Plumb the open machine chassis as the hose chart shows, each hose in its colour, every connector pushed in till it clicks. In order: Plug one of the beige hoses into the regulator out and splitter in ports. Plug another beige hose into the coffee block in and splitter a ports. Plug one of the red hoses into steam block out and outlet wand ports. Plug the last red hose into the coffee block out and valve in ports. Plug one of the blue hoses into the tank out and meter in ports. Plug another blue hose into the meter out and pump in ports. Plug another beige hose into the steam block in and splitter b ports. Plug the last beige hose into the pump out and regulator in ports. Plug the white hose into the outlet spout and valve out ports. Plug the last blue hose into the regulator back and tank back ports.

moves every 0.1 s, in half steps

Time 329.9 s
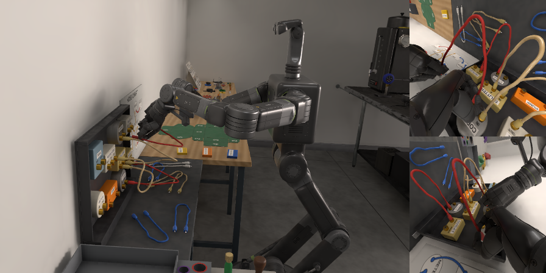C517 R445602613428569502498500400000t517537606i519555608m507545562r490543556l478542551e514601695 L442605576427560467498450413000t517463606i519444609m507455562r490457556l478458551e532568522

L490496503
L482496504
L482496504
L489496502
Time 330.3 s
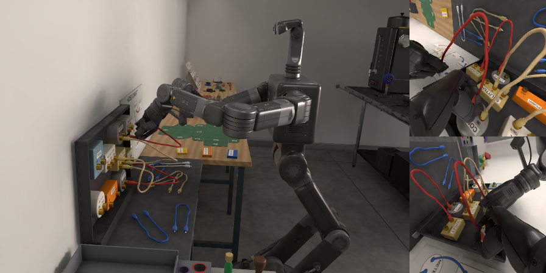C517 R445602613428569502498500400000t517537606i519555608m507545562r490543556l478542551e514601695 L439604577427560467497450413000t517463606i519444609m507455562r490457556l478458551e530568524

L493496502
L496494505
L496494505
L495492504t501491495i502510494
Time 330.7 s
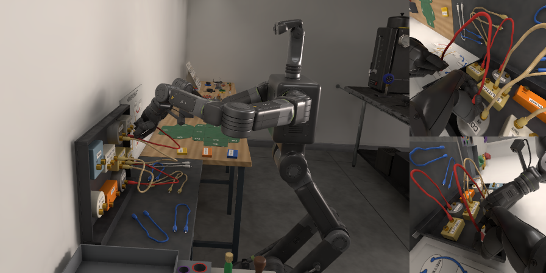C517 R445602613428569502498500400000t517537606i519555608m507545562r490543556l478542551e514601695 L438604577427560467497450413000t518463606i519444609m507455562r490457556l478458551e529568525

L495492506t501489494i502511493
L497490508t500487493i502512492
Lt500486492i502514491
Lt500484491i502515490
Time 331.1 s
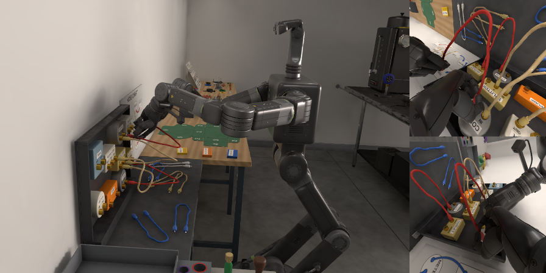C517 R445602613428569502498500400000t517537606i519555608m507545562r490543556l478542551e514601695 L438603577427560467498450413000t520463606i520444608m507455562r490457556l478458551e529567525

Lt500484491
hold
hold
hold
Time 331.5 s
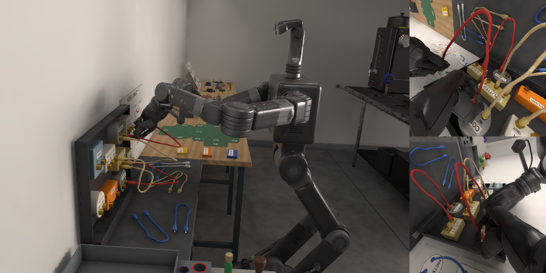C517 R445602613428569502498500400000t517537606i519555608m507545562r490543556l478542551e514601695 L438603578427561467497450413000t519463606i519444608m507455562r490457556l478458551e529567525

hold
L486494502500500503500t501482489i503518488
L476492502t502480487i504519486
L467492501t501479487
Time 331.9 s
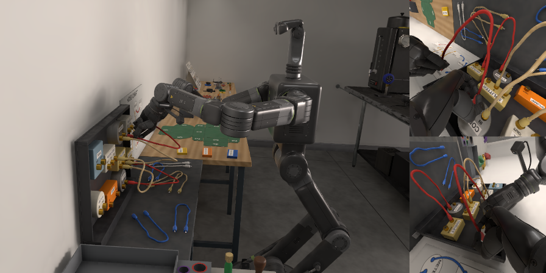C517 R445601613428569502498500400000t517537606i519555608m507545562r490543556l478542551e514601695 L437604578428561467497450413000t520463606i519445607m507455562r490457556l478458551e528568526

L461490499
L461490496499498504500
L466488495
L478488496i503519490
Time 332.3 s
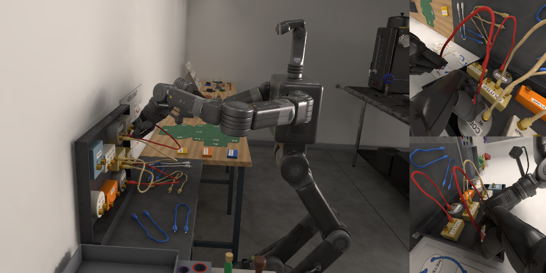C517 R446601613428569502498500400000t517537606i519555608m507545562r490543556l478542551e515601694 L436604578428561467497450414000t522462605i519444605m507455562r490457556l478458551e527568528

L488488496
L490488497
hold
hold
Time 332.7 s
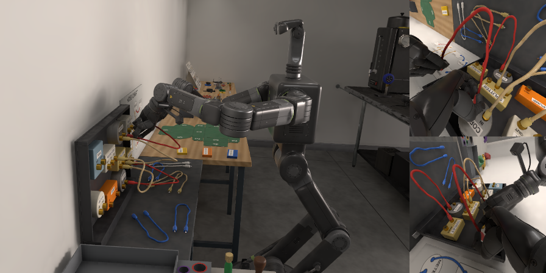C517 R445601613428569502498500400000t517537606i519555608m507545562r490543556l478542551e514601695 L436604578427560467497450414000t522461606i520444606m507455562r490457556l478458551e527568527

L497494500
L506496502t499482489i503518491
L508498503t499483489
L506498502t499483489i503517490
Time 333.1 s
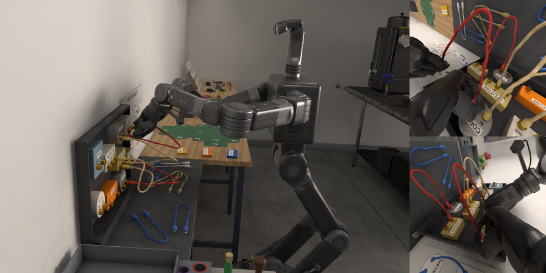C517 R444602613428570502498500400000t517537606i519555608m507545562r490543556l478542551e514601695 L437604578427560467498450413000t521462607i519445607m507455562r490457556l478458551e528568526

Lt499483489i503516490
hold
Lt498487492i502512493
Lt498490494i501510495
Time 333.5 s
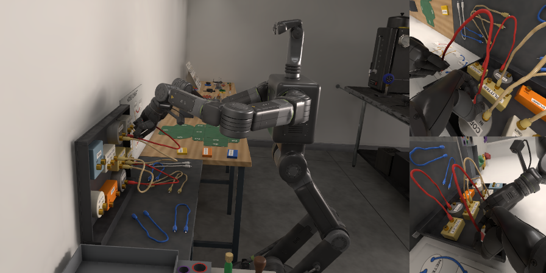C517 R445602613428570502498500400000t517537606i519555608m507545562r490543556l478542551e514601695 L437604578427560467499450413000t521462607i520445608m507455562r490457556l478458551e528568525

Lt498492495i501508496
Lt499490494i502510495
L499496502
L497494500
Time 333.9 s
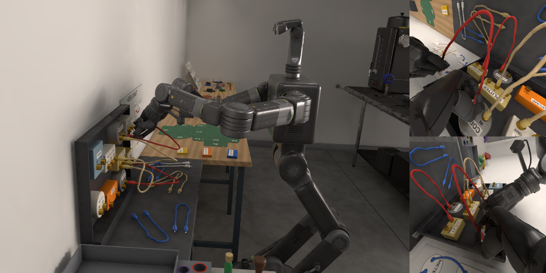C517 R445602613428569502498500400000t517537606i519555608m507545562r490543556l478542551e514601695 L437604578427560467499450413000t520463607i519445608m507455562r490457556l478458551e528568526

L497488498501500498500i501510494
L492486497t499487492i502512493
L481488496t499485491i503514492
L470490497t500484489i504516490
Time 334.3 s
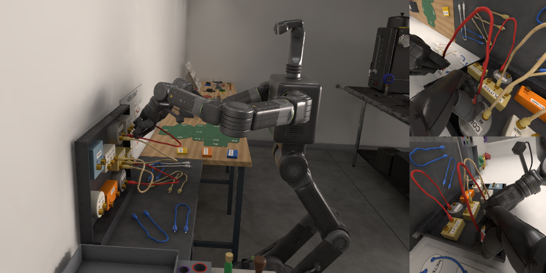C517 R445601613428569502498500400000t517537606i519555608m507545562r490543556l478542551e514601695 L437603578428562467497451413000t520462607i519444607m507455562r490457556l478458551e528568526

L459490495t500482488i504518489
L458492493499500504500t500480487i504519488
L460496493i504520489
L469500492
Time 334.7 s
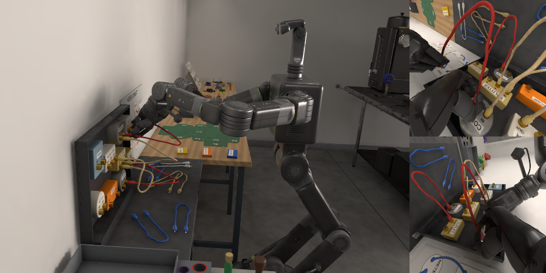C517 R446601613428569502498500400000t517537606i519555608m507545562r490543556l478542551e515601694 L435603578428561468497450413000t521462605i519444605m507455562r490457556l478458551e526568528

L468498489
L468496489
R492502501 L468492489
L467490491
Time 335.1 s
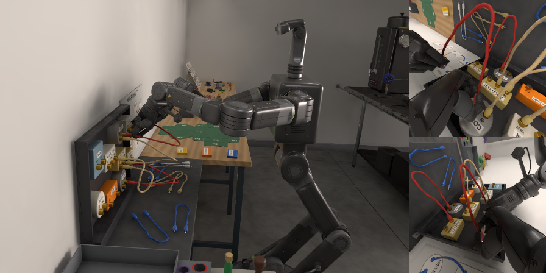C517 R446601613428569502498500400000t517537606i519555608m507545562r490543556l478542551e514601694 L435603578428561468496450413000t521462605i519444605m507455562r490457556l478458551e526568528

L468488493e495488506
L468490496
L467492501
L467496501
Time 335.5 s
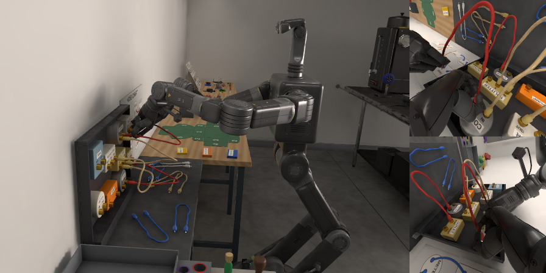C517 R446601613428569502498500400000t517537606i519555608m507545562r490543556l478542551e515601694 L435603578428561468496450414000t521463605i520444605m507455562r490457556l478458551e526567528

L467498501
L468498499
L468496496
L476496495
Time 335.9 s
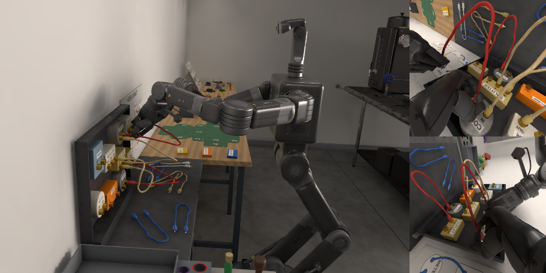C517 R446601613428569502498500400000t517537606i519555608m507545562r490543556l478542551e515601694 L435603578428561468496450413000t522463605i520444605m507455562r490457556l478458551e526567528

L490496497
L497496498
L496496499
hold
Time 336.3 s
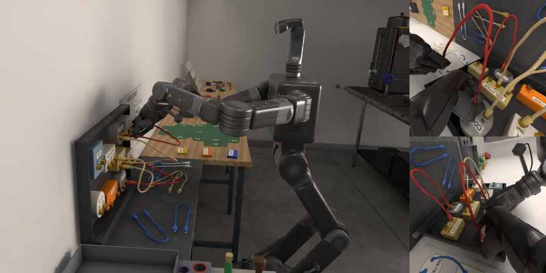C517 R445602613428569502498500400000t517537606i519555608m507545562r490543556l478542551e515601695 L436603578427561468497450413000t521463606i519445606m507455562r490457556l478458551e527567527

hold
Lt499481488i503517490m500500501r500500501l500500501
Lt498490494i501508496m500501505r500502503l501501503
Lt497501499i500498500m500501506r500501505l501502507
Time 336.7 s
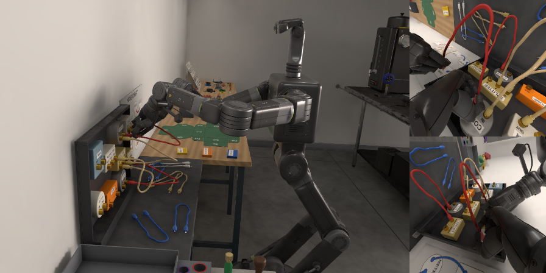C517 R445601613428569502498500400000t517537606i519555608m507545562r490543556l478542551e515601695 L436603578427561468497450413000t520463606i519444607m507456566r490458558l479459553e527567527

Lt497505500i499494501m500502508r500501505l500501505
Lt497506501i499494502m500500503r500501503l500501502
Li499494502m500500502r500500502l500500502
R503498500 L505492506502502501500t499502500i499498500m500500502r500500502
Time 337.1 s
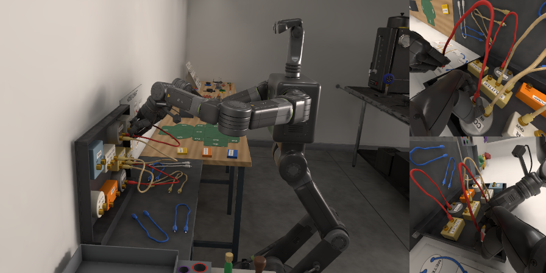C517 R444602613428570502498500400000t517537606i519555608m507545562r490543556l478542551e515601695 L434603578427560467498450413007t517469607i518437608m507457571r490459563l478460558e527567527

R506498495 L516482515504506501500t500499500m500500504r500500502
R507500490 L520478517509512502500t500499500i500501500m500500502r500500502l500500501
R506500489 L518478513515518504500m500500502
R504502488 L514482508520524507500i500501500r500501501
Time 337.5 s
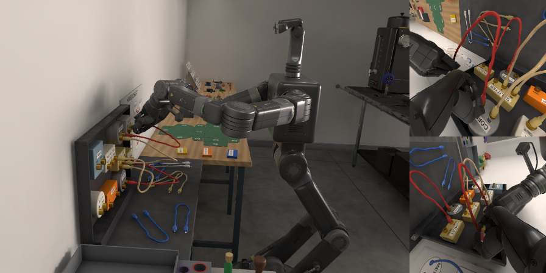C517 R445602611428570502498500400000t517537606i519555608m507545562r490543556l478542551e515601693 L437599581423561480490457410006t517468607i518438608m507457574r490459565l478460559e529568525

R504504485 L509484502522526507500r500501501l501501501
R505504484 L507484498522526504500
R506504482e496496489 L505482494522526504500
R504504481e493490490 L503482492522526504500
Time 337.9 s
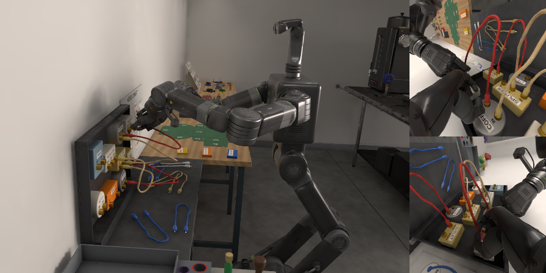C517 R446604607428570502498500400000t517537606i519555608m507545562r490543556l478542551e514601691 L438596580420559504474471408005t517468607i518438608m507457574r490460566l479461560e534572521

R503504480e493486490 L502484491523526502500
R501502478e494484488 L500484493524526501500
R501504478e495484486 L502486494524526501500
R500504480e495484486 L502484491524526501500
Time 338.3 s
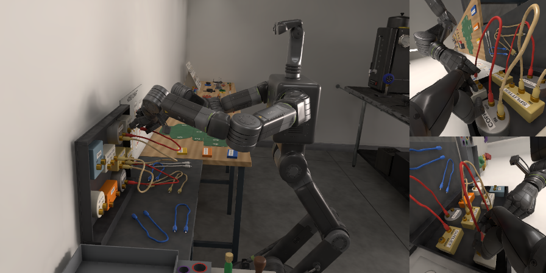C517 R445605602428570502498500400000t517537606i519555608m507545562r490543556l478542551e513598689 L438593579423556529457487411005t517468607i518438608m507457574r490460566l479461560e534576521

R498502483e494482488 L502482491524524501500
R495502486e494482491 L500484490524524498500
R493502490e495482494 L500482490522524497500
R492498494e495482494 L500480487520520497500
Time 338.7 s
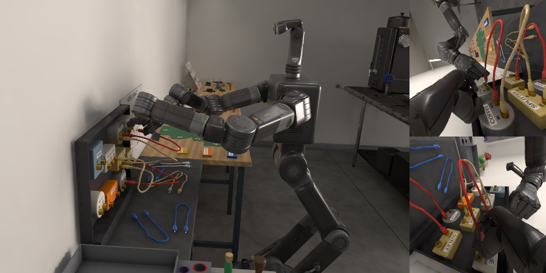C517 R444606599428569502498500400000t517537606i519555608m507545562r490543556l478542551e512594687 L438590577430550551442503418005t517468607i518438608m507457574r490460566l479461560e530579525

R491500498e495484496 L499478484514514498500
R494496501e497486498 L500478487508508499500
Re498492499 L502486494
hold
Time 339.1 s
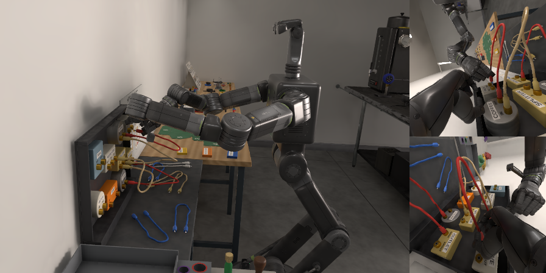C517 R442606598428570502498500400000t517537606i519555608m507545562r490543556l478542551e511592687 L438587575433548557438508422005t517468607i518438608m507457574r490460566l479461560e527578528

hold
R502498501
hold
R500498503
R494498501
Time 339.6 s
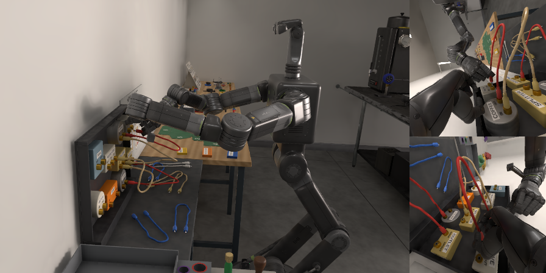C517 R442606598428569502498500400000t517537606i519555608m507545562r490543556l478542551e511592687 L438587575433548557438507422005t517468607i518438608m507457574r490460566l479461560e527578528

R486500499e496484492
R486500499e493478492
R489498502e494478498
R493496502e496482499
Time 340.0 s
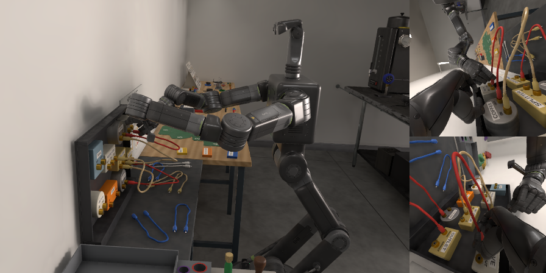C517 R439607598428570502498500400000t517537605i519555608m507545562r490543556l478542551e510589687 L438587575433548557438507422005t517468607i518438608m507457574r490460566l479461560e527578528

R495494504e496482499
R494494508t502509497i502492496e496484502
R491492508t502510496i502490495e496482502
R492492511t502512495i502489494e496482505
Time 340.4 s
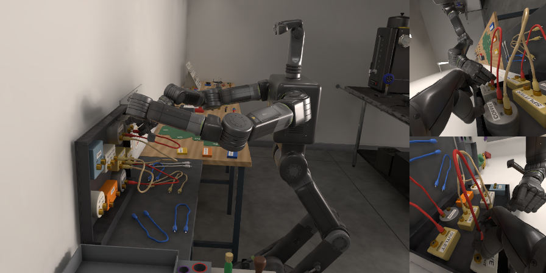C517 R439606598428570501498500400000t518538605i521555607m507545562r490543556l478542551e510585687 L438587575433548557438507422005t517468607i518438608m507457574r490460566l479461560e527578528

R492490511t501513494i501488493e496482505
Rt502514493i502486492
R492496507500502500500t502515493i503486492
R492498507
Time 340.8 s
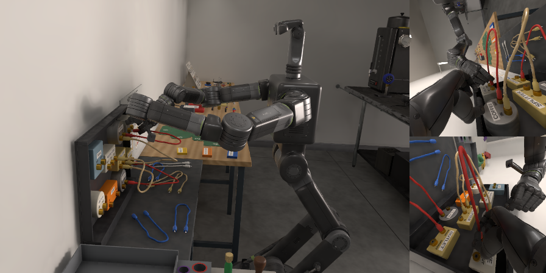C517 R439605598428570502498500400000t518538605i519554607m507545562r490543556l478542551e509583688 L438587575433548557438507422005t517468607i518438608m507457574r490460566l479461560e527578528

hold
hold
hold
hold
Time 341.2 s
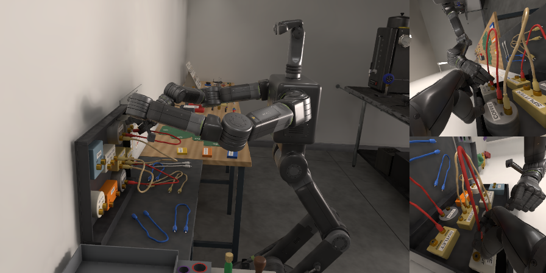C517 R439605598428570502498500400000t518538605i519554607m507545562r490543556l478542551e509583688 L438587575433548557438507422005t517468607i518438608m507457574r490460566l479461560e527578528

R499498504
R506498505e498490506
R509498504e497484508
R509498504e498486509
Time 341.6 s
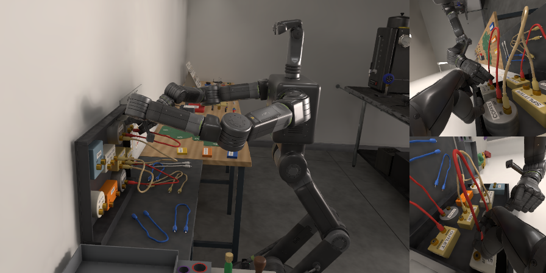C517 R439605599428570502497500400000t517538605i519554608m507545562r490543556l478542551e509581690 L437587575433548557438507422005t517468607i518438608m507457574r490460566l479461560e527578528

Rt501511495i502489494e499492504
Rt501506497i501493496
R505496504i501493496
hold
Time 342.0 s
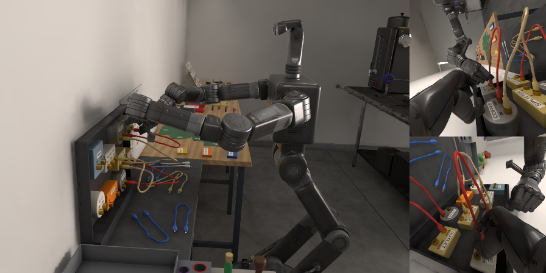C517 R440605599428570502497500400000t517537606i519555608m507545562r490543556l478542551e509580691 L438587575433548557438507422005t517468607i518438608m507457574r490460566l479461560e527578527

hold
hold
hold
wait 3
R504500501
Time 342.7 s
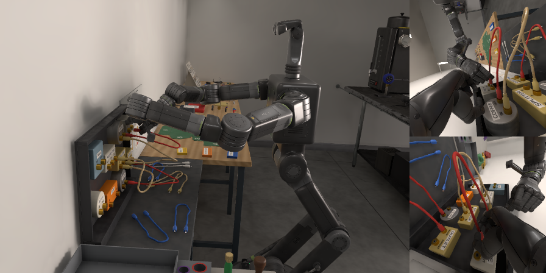C517 R440605599428570502497500400000t517537606i519555608m507545562r490543556l478542551e509580691 L438587575433548557438507422005t517468607i518438608m507457574r490460566l479461560e527578528

R504504501
R503504500
R502500501
R499498502
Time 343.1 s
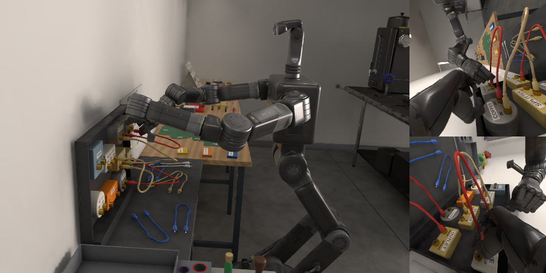C517 R440606599428570502497500400000t517537606i519555608m507545562r490543556l478542551e509581690 L438587575433548557438507422005t517468607i518438608m507457574r490460566l479461560e527578528

R496496502
R496496502
R496496505
R496494505
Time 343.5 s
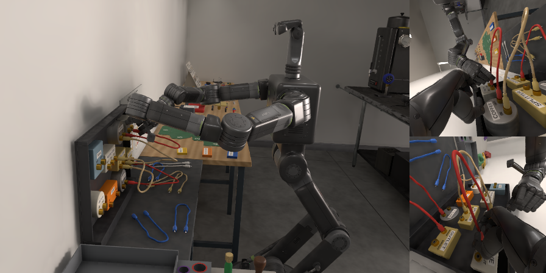C517 R439606598428570502497500400000t517537605i519555608m507545562r490543556l478542551e509581690 L438587575433548557438507422005t517468607i518438608m507457574r490460566l479461560e527578528

R495494506
R495492504t501509496i501492495
R495492504t502510496i502490495
Rt502511495i502489494
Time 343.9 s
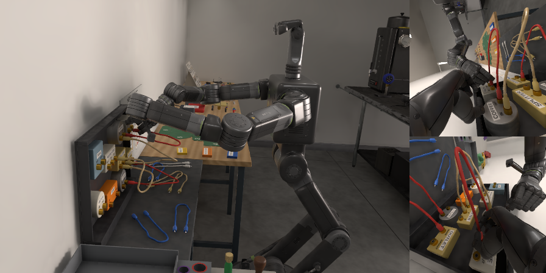C517 R438605598428570502497500400000t518538605i521554607m507545562r490543556l478542551e509580689 L438587575433548557438507422005t517468607i518438608m507457574r490460566l479461560e527578528

Rt502513494i502488493
Rt501514493i500487492
Rt502515492i502486491
hold
Ri503486492
Rt502517491i503484490
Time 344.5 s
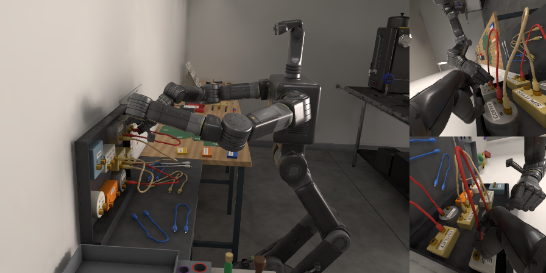C517 R438605598428570502497500400000t518538605i519554607m507545562r490543556l478542551e509580689 L438587575433548557438507422005t517468607i518438608m507457574r490460566l479461560e527578528

R496498505t503519489i504483488
R494498508499498502500i504482488
R484498511
R475498517
R469498519
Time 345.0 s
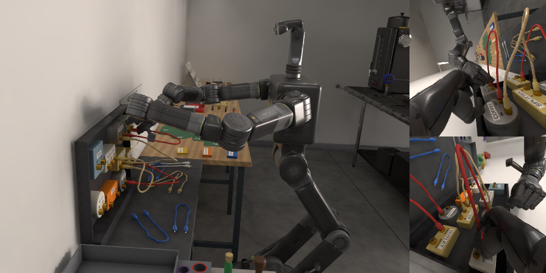C517 R437605599428569501499500400000t518539603i519554605m507545562r490543556l478542551e509580690 L438587575433548557438507422005t517468607i518438608m507457574r490460566l479461560e527578528

R463500520i503483490e499486494
R464500518t502518492
R470498517i503484493
R483498510t501517493e498486499
